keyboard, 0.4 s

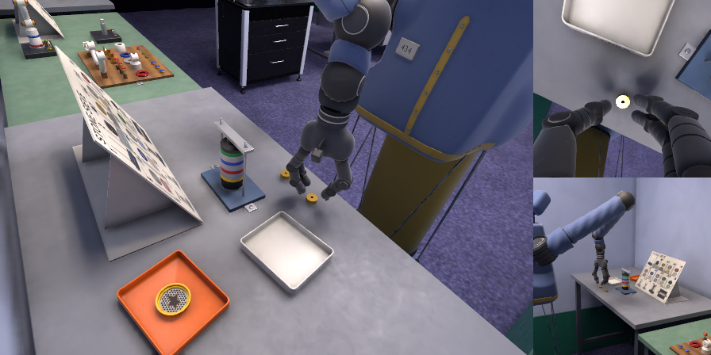R 154 476 535, 0 100 1, -88 -1 48, 33, tips 0 -29 176, 15 27 177, -15 27 178. Base. Camera 1347, 5 65 76, 100 -8 0

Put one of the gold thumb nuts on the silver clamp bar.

> f6
